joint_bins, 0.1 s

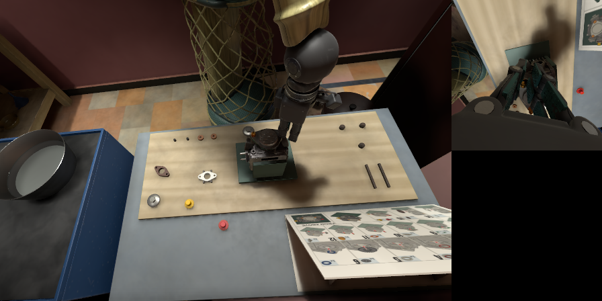R joints 141 26 -15 105 161 31 -28, 662 -528 181, 0 1 -100, 27 -96 -1, 14. Torso joints 742. Camera 785 -843 670, -39 29 -87, 74 67 -10

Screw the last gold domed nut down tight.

128 128 129 128 125 128 124 33 128
